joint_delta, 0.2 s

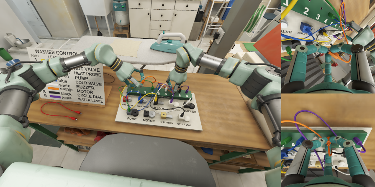R joints 82 25 -90 78 -128 101 -37, 576 -133 886, 2 2 -100, -50 -86 -2, 7, tips 0 -10 146, 11 7 146, -10 7 146. L joints 75 41 -78 100 -92 67 1, 503 51 973, -1 -70 -71, 87 -36 35, 10, tips 0 15 132, 9 -5 131, -12 -7 131. Torso joints 376. Base. Camera 100 10 1405, 62 7 -78, 12 -99 0

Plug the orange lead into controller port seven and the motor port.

R493497498493499494498516t500522486i471483477m528483477 L500499500498501501499490t500495497i499501499m505507494 B500500500
